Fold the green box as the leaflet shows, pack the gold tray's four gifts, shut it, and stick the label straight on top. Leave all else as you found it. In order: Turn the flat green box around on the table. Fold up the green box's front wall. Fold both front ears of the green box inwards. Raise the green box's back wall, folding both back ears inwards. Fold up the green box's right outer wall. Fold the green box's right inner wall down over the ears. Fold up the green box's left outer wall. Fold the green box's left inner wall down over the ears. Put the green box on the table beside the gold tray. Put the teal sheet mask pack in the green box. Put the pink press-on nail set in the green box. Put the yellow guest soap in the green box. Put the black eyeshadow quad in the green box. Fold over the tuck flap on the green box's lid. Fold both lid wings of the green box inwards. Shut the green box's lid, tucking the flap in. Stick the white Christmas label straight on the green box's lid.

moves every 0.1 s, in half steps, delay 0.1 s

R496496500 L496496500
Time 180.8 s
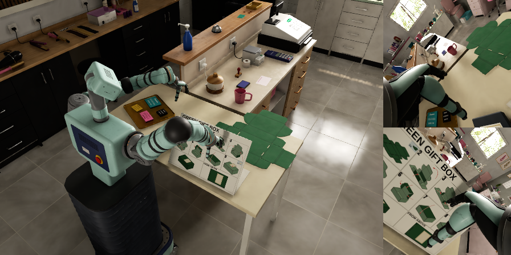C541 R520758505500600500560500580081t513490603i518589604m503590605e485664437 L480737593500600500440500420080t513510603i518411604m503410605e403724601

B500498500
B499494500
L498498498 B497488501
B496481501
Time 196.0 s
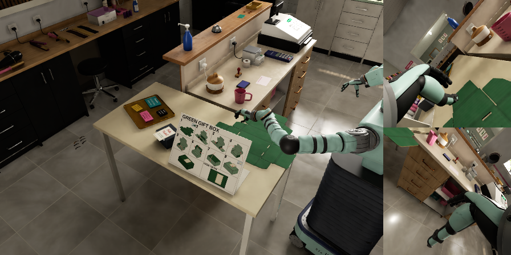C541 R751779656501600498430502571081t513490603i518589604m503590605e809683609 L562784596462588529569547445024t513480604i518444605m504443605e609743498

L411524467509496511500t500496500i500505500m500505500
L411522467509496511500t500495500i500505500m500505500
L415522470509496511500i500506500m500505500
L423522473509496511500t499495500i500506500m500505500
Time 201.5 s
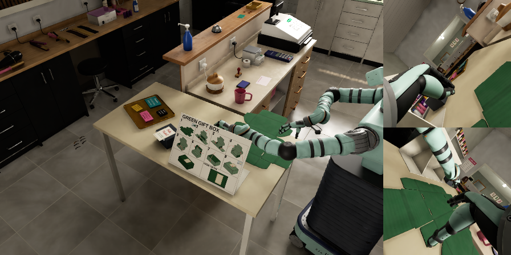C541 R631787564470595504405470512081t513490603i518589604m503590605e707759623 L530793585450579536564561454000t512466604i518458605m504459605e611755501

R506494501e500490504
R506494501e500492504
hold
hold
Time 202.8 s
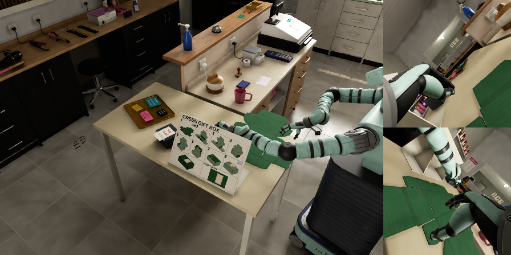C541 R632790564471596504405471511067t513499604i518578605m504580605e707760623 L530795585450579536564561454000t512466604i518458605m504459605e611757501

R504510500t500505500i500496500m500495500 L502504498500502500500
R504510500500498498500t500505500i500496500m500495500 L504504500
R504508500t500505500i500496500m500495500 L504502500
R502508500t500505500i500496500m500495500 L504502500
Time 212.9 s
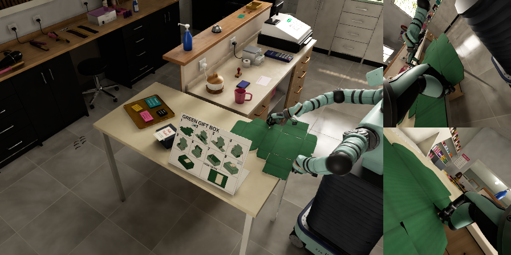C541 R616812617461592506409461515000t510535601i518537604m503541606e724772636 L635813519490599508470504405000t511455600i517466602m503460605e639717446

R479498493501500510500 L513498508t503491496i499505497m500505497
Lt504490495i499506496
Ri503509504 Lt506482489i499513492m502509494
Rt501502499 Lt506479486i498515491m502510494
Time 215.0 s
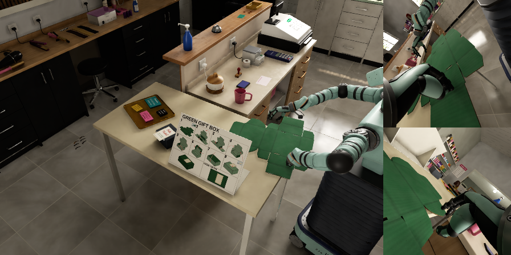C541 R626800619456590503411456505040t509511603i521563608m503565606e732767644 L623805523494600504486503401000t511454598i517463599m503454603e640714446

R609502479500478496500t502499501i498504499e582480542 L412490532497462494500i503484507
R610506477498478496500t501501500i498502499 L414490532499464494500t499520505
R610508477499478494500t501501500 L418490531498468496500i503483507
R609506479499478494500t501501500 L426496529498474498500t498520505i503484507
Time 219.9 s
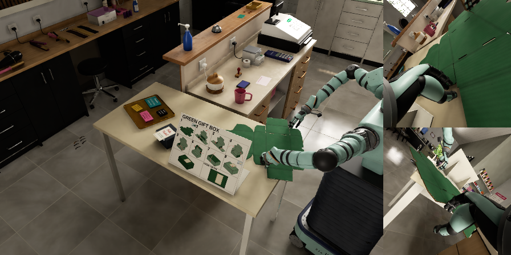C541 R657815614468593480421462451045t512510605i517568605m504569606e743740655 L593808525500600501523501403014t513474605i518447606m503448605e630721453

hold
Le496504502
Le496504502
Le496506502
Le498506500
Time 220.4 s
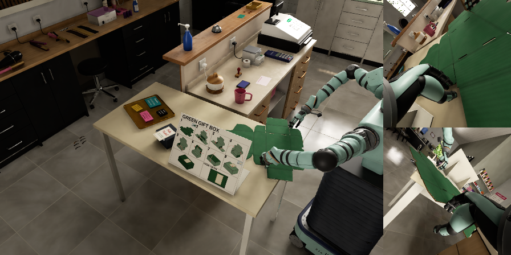C541 R657815614468593480421462451045t512510605i517568605m504568606e743739655 L593808525500600501523500403014t513474605i518447606m503448605e630721453

Le498508500
L504496500e506524487
Le506534481
R504496498 L504492496500500500500t500497500i500503500m500503500e509540477
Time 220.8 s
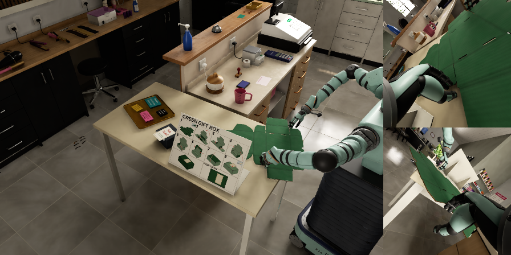C541 R657815614468593480421462451045t512510605i517568605m504568606e743739655 L593808526500600500522500403014t513474605i518447606m503448605e629722453

R508480501 L506478499502502502500t500494500i500506500m500505500e510518483
R512464503 L517466508502506504500i500506500m500506500e509490495
R511452505500500498500 L547466530501516508500t500495500i500506500m500506500e504480504
R507446507502500496500 L573476547502526514500t500495500i500506500m500506500e498476514
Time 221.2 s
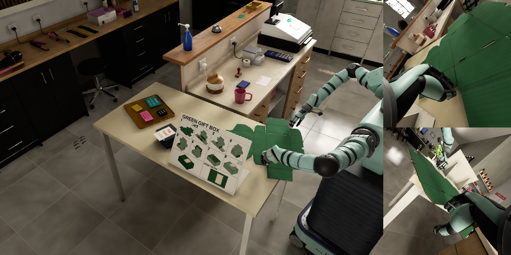C541 R658811614468593480421463451045t512510605i517568605m504568606e745736656 L595805527499600500520501402005t513470605i518452606m503452606e631724450

R506448519508500487500 L586482555502530516500t500495500e492464531
R508454531515500476500 L590484557502532516500t500496499i500504499m500502499e486448553
R509460543520502466500 L592486559502532516500t501490496i499508497m500504498e484440569
R508464551523504462500 L596486560504534515500t501486494i499511495m501505497
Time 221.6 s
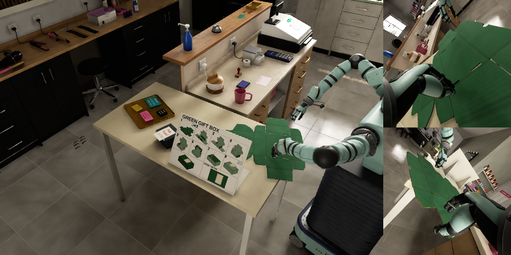C541 R660801619478596485418473449045t512510605i517568605m504568606e740716650 L611801539487599502499502400000t513465605i518456606m503458605e630716456

R507468545520504468500e439416416 L596488560504534515500t501489496i499508497m501504499
R506476533517504478500e462454443 L594490559502532514500t501497499i499503499m500501500
R506488519510502487500e477480469 L593488561502532514500
L589488561502532514500t500497499
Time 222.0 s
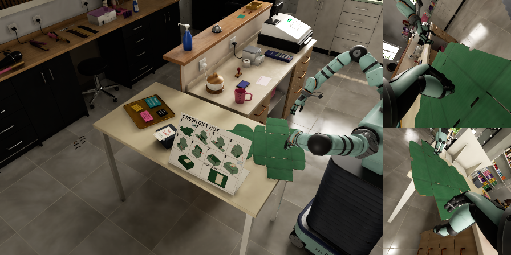C541 R661795628499600500413499450045t512510605i517568605m504568606e729697634 L630799552477597508474502403000t513464604i518457606m504459605e626712469

L575490549503528512500t500497499
L554492535503520510500
L528494517503510506500
L510496503502504502500i500503499
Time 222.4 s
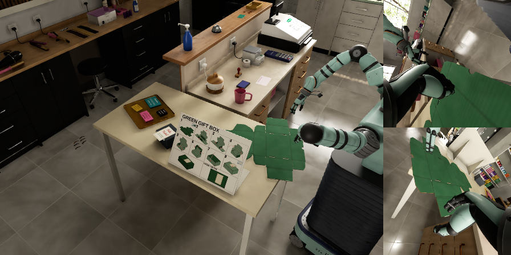C541 R662795630502600501413502450045t512510605i517568605m504568606e728696633 L646798563470594515455500411000t512464604i518457606m503459605e622711484

hold
hold
hold
hold
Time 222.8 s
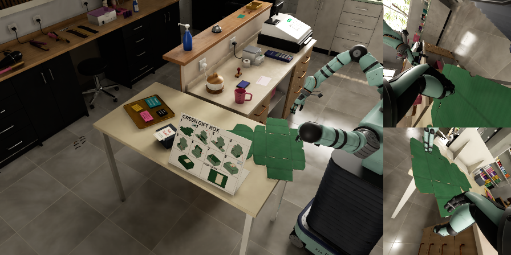C541 R662795629502600501413502450045t512510605i517568605m504568606e728696633 L647797563470594516454500411000t512464604i518457606m503459605e622711485

L502496502
L504496502
hold
hold
hold
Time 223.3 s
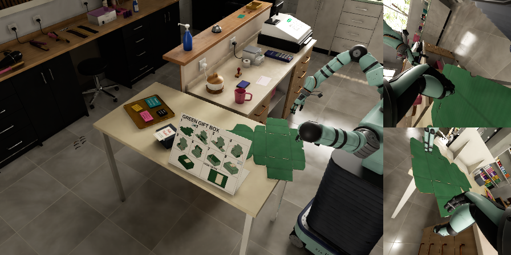C541 R662795629502600501413502450045t512510605i517568605m504568606e728696633 L647797564470594516454500411000t512464604i518457606m503459605e622711485

R502498500 L502498500e503494512
R502500500e494502501 L502500500e500492514
Re492500501 Le497492512
Re494500503 Le498486518
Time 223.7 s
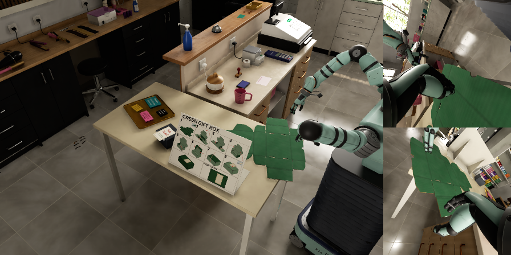C541 R661795629502600501414502450045t512510605i517568605m504568606e727696633 L647797564470594516454500411000t512464604i518457606m503459605e622710486

R502498498e493500505 L504498498e503474529
R502498498e494500503 Le506468533
R502496500e496500502 L502496500e507472529
Re498502502 Le506480521
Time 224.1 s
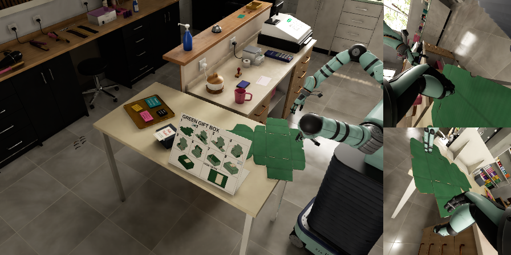C541 R662795629502600501414502450045t512510605i517568605m504568606e726695633 L647797564470594516454500411000t512464604i518457606m503459605e623705491

hold
L502498498
hold
hold
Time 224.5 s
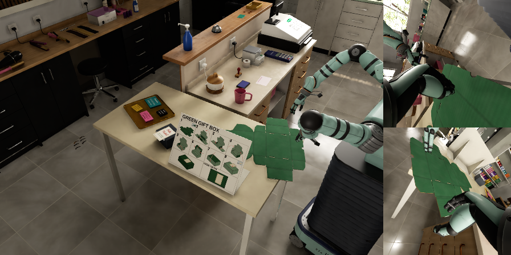C541 R661795629502600501413502450045t512510605i517568605m504568606e726695634 L647797564470594516454500411000t512464604i518457606m503459605e623702494

R504496498
B500499501
B502498508
B504497519
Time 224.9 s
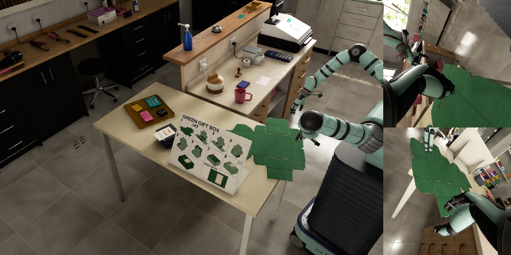C541 R661795629502600501414502449045t512510605i517568605m504568606e725695634 L647797563469594516455500411000t512464604i518457606m503459605e624702493

Lt500497499 B506495532
B508493544
B510492555
B512491563
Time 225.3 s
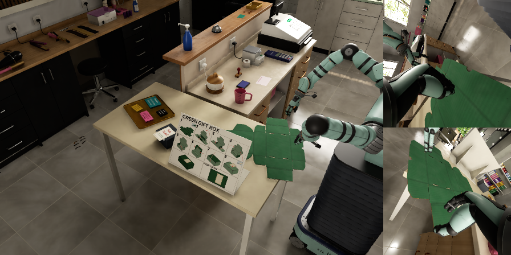C541 R648795623502600501421502439045t512510605i517568605m504568606e712695636 L642797556468594511466500406000t512465604i518457606m503459605e629702483

B513489569
B513489573
B514489575
B514489574
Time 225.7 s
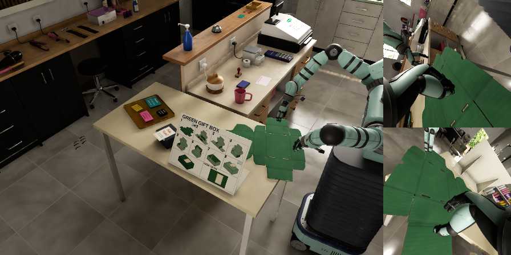C541 R631795610501600501434502425045t512510605i517568605m504568606e694695635 L638797543466594505485500401000t512465604i518457606m503459605e637702471

B513489571
B512490565
B511491557
B509493547
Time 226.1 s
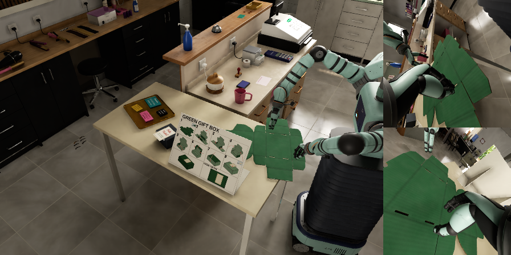C541 R616795593501600502451502413045t512510605i517568605m504568606e671695630 L637797529466594498506500400000t512465604i518457606m503459605e651702457

B506495536
B504496524
Li500502499 B502498511
hold
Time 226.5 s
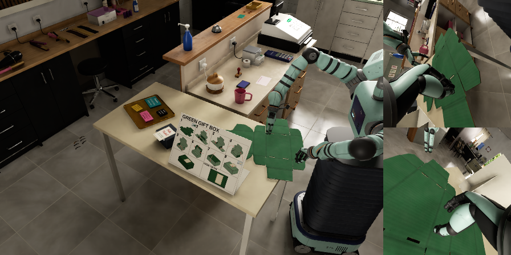C541 R610795583501600502460502408045t512510605i517568605m504568606e660695626 L637797522466594495516500401000t512465604i518457606m503459605e660702451

hold
hold
hold
R502494500 L502494500
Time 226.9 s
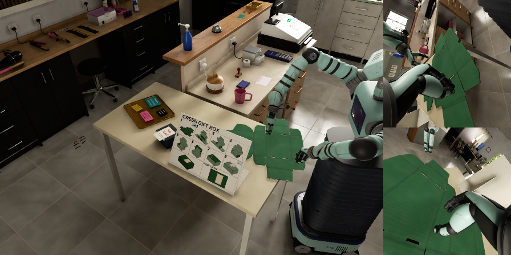C541 R610795583501600502460502408045t512510605i517568605m504568606e659695626 L637797522466594495516500401000t512464604i519457606m503459605e660702451

R502480500e502490502 L502482500e504486500
R504462502e506476503 L502464500e505468505
R504450500500500502500e508464499 L504448500500500502500e509448507
R506446501e508462497 L506436501500500504500i499503499e513440506
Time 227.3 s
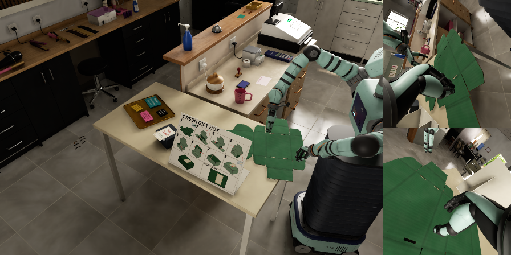C541 R610789584500600502460502408045t512510605i517568605m504568606e661692626 L637792522466594495516500401000t512464604i519457606m503459605e661698451

R504450500e506464499 L506436501502500504500e516444502
R500454500e504468498 L504440500502500504500e514448500
R500462502e502472498 L502446500i500503499e510454501
R500472502e500478500 L502458500500500502500e504464500
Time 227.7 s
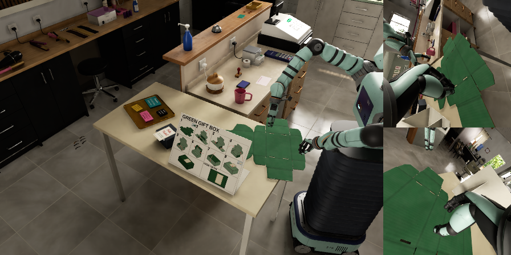C541 R610779583500600502460502408045t512510605i517568605m504568606e663683626 L638778522463593495516501401000t512464604i518457606m503459605e665685452

R502486500e498492504 L502478502e498482502
Re498504504
R504500502500500498500
hold
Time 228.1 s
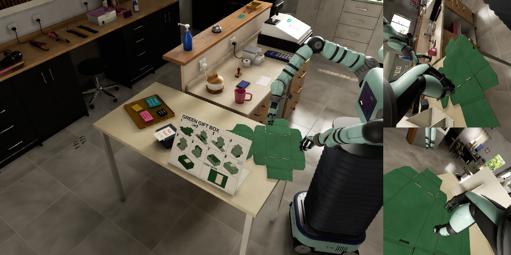C541 R610777583501600502460502408045t512510605i517568605m504568606e663680626 L638775522463593495516501401000t512464604i519457606m503459605e665681452

hold
L504496498
L501494494500500502500
L491490477495498505500
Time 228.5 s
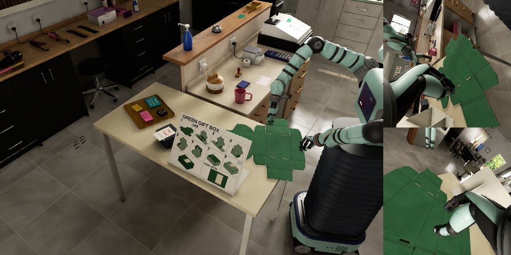C541 R610776584501600502460502408045t512510605i517568605m504568606e663680626 L637775522462593495515501401000t512464604i519457606m503459605e665681451

L478484449490494513500e525490473
L467478422486492518500e544488451
L464474395481492522500e562492437
L470472378477490521500e577500429
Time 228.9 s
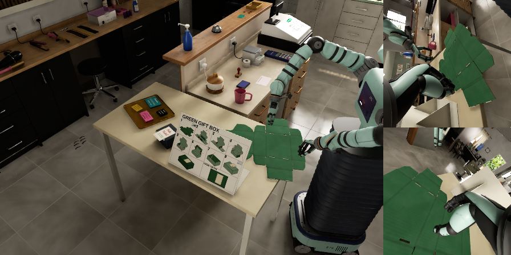C541 R610777584501600502460502408045t512510605i517568605m504568606e663680626 L631771508453587486520495402000t512464604i519457606m503459605e671679445

L483476371478490519500i499503499e590514424
L500486377482492518500e598536423
L518502395486496512500e604564424
L533520427491502507500e599588433
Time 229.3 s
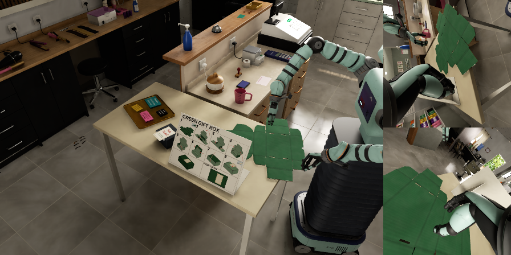C541 R610776583501600502460502408045t512510605i517568605m504568606e663680626 L628768481443577472527485405000t512464604i518457606m503459605e691683428

L542538467500510504500e587612450
L543546515510518503500e570632466
Re500500500 L540546557516528504500e550640484
L538538591519536508500e534642502
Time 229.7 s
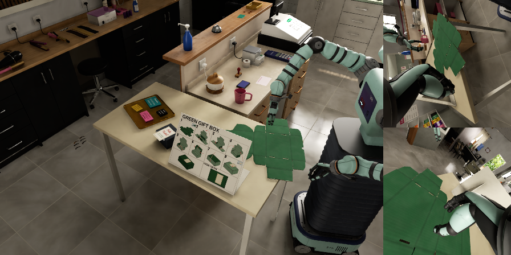C541 R610776583501600502460502408045t512510605i517568605m504568606e663680626 L637777477438576480518489402000t512464604i518457606m503459605e711707416

L533524613523538511500e514632518
L530510618525538513500e499612526
L527496612522536515500e490594531
L523488593520530515500e489572529
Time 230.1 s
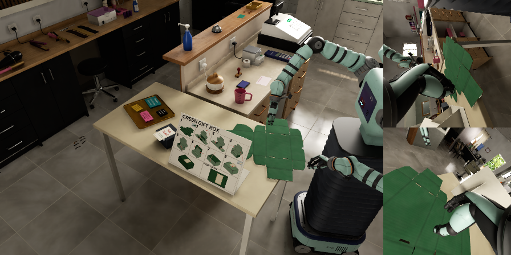C541 R610776584501600502460502408045t512510605i517568605m504568606e663680626 L643782502431571512490506401000t512464604i518457606m503459605e716736419

L516486566515522512500e487546523
L510490537507512507500e490522513
Le493506505
L504496502
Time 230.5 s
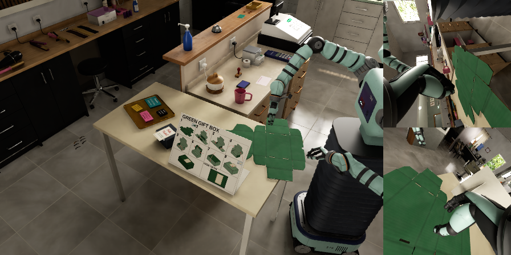C541 R610776584501600502460502408045t512510605i517568605m504568606e663680626 L645780515428564527476514404000t512464604i518457606m503459605e714748424

hold
hold
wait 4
R502498500 Li500503499
R499500492498500504500
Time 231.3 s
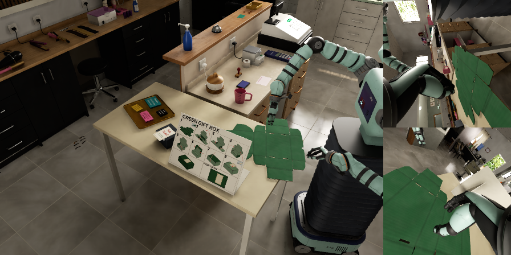C541 R610776583501600502460502408045t512510605i517568605m504568606e663680626 L645780515429564527476514404000t512464604i518457606m503459605e714748424

R493504473495496511500
R484510448492494519500
R476514427487496525500e484550500 L502498500
R472514412484498530500e483564504
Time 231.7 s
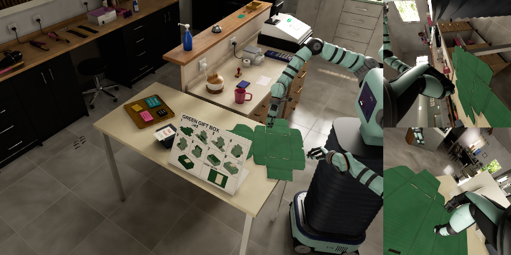C541 R608778577493600498463496407045t512510605i517568605m504568606e661684627 L645780515429564527476514404000t512464604i519457606m503459605e714748424

R471512406488504535500e485582510
R468506414492510533500e489592511
R470504432497516528500e494606515 L504496502
R477506457504520517500e502614518
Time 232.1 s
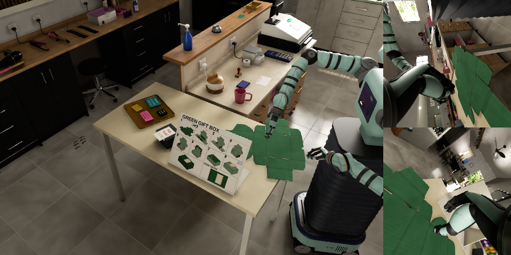C541 R600781557471595491463480409045t512510605i517568605m504568606e658700627 L645780515429565527476514404000t512464604i519457606m503459605e714748424

R488510484510522503500e510618517
R501516508513516489500e520616516
R515522528515506480500e527612513
R527528542513496471500e533604512
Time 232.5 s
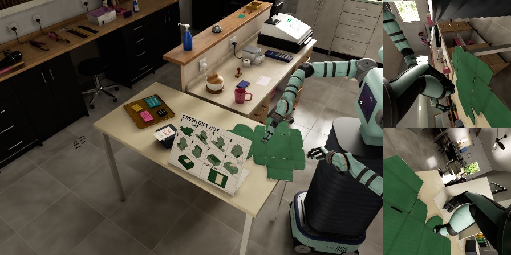C541 R597784552468595502451485414045t512510605i517568605m504568606e660723630 L645780515429564527476514404000t512464604i519457606m503459605e714748424

R537526549510488469500e537592510
R540522551504482470500e539578509
R538520551497478475500e538566506
R535516544494478481500e532552506
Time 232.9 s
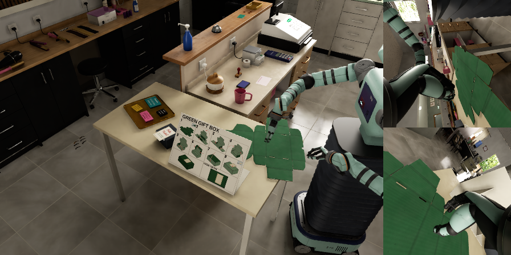C541 R604790562490599507457502410045t512510605i517568605m504568606e668744633 L645780515429564527476514404000t512464604i519457606m503459605e714748424

R528510536494482485500e524538503
R519506524495488491500e516524500
R511502511e508510499
R504498502500498500500e500502498
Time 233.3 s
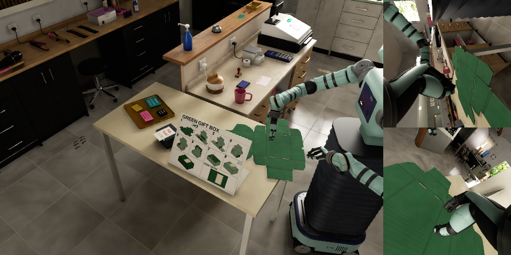C541 R610793570500600501470501405045t512510605i517568605m504568606e674753635 L646780515429564527476514404000t512464604i519457606m503459605e714748424

hold
hold
R502496502
R502508496500498500500 L505504507
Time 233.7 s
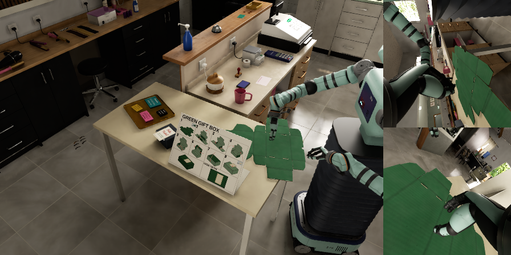C541 R611794570500600501471501404045t512510605i517568605m504568606e674753634 L645780515429564527476514404000t512464604i519457606m503459605e714748424

R502530486500492500500 L512516520498500500500
R500548480502490500500 L520532535494502497500
R500558480502490500500 L526548549490502497500
R502552486500492500500 L531558560490502497500t501496499i499503499
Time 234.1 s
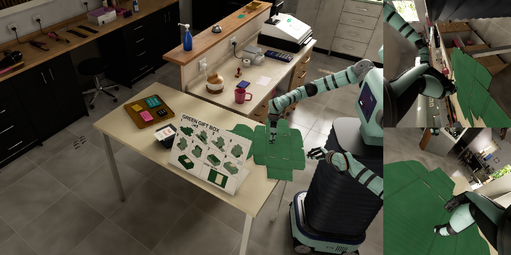C541 R610800567501600502476502403045t512510605i517568605m504568606e673755630 L648784519429566526475512404000t512464604i519457606m503459605e715755428

R503534494 L533560562488502497500e524578571
R502518500 L535562563488500497500
L535562563489500495500
L530552554491502495500
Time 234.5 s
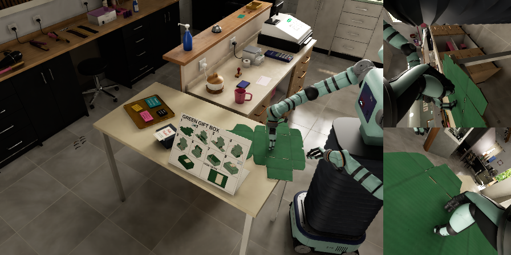C541 R610809565501600502479502402045t512510605i517568605m504568606e674757625 L654799532431569521475505403000t512464604i518457606m503459605e721772443

L521538541492502497500t500497499
L513522524
L507508509
hold
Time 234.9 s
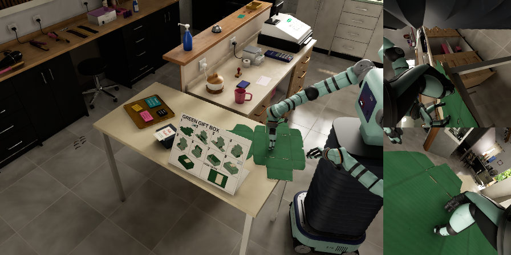C541 R610809565501600502479502402045t512510605i517568605m504568606e674757625 L658808541433572518474500403000t512464604i518457606m503459605e723778453

hold
L502496500
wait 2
R502498498
hold
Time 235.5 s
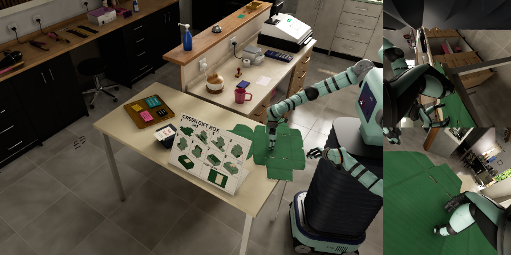C541 R610809565501600502479502402045t512510605i517568605m504568606e674757625 L659808541433572518474500403000t512464604i518457606m503459605e723778453

hold
R502496500
hold
R502500500 Li500503499
R502506500
R502510502
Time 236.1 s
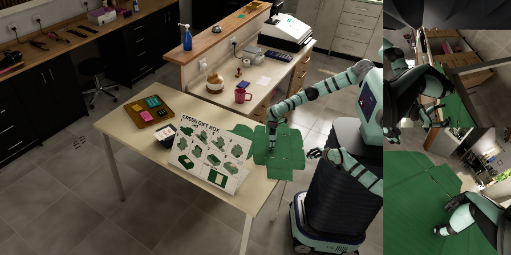C541 R610809565501600502479502402044t512510605i517567605m504567605e674757625 L659808541433572518474500403000t512464604i518457606m503459605e723778453

R502514502
R502520502
R502522504
R502524504
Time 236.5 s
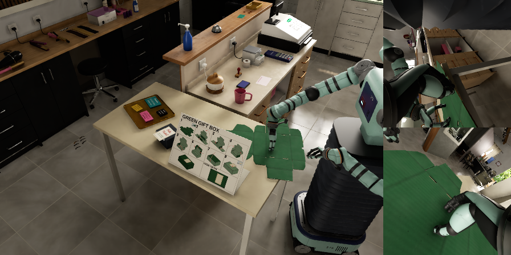C541 R610810564500600501479500402044t512510605i517566605m504566605e674758624 L659808541433572518474500403000t512464604i519457606m503459605e723778453

Rt500501500
Ri501502501m500503501
Ri501503501
hold
Rt501502500 L496504500
R502528504m499504501 L494516499
Ri501503501 L492526501
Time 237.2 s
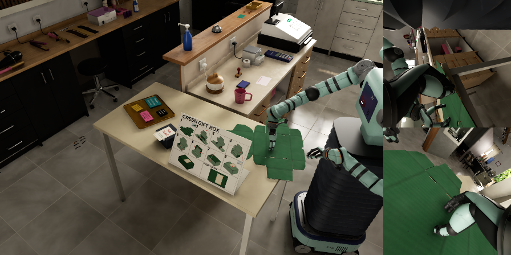C541 R610810564500600500479500402044t513510605i518566605m504566605e674758624 L659809541433572518474500403000t512464604i519457606m503459605e723778453

Ri501504501 L490534503498500498500
L484528502
Rt501502499m500504501 L475514503
L473506505e485506510
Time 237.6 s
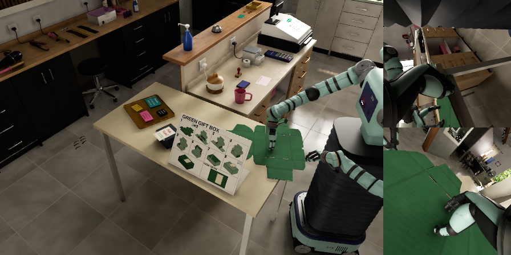C541 R610810564500600500479500402044t513510605i518567605m503567605e674758624 L658815541433572518474500403000t512464604i519457606m503460605e721779454

L473500503
Rt500501500i501504501m500504501 L471496503m500498501
L473490503m500498501
R502530504t500500501 L477478505500496500500
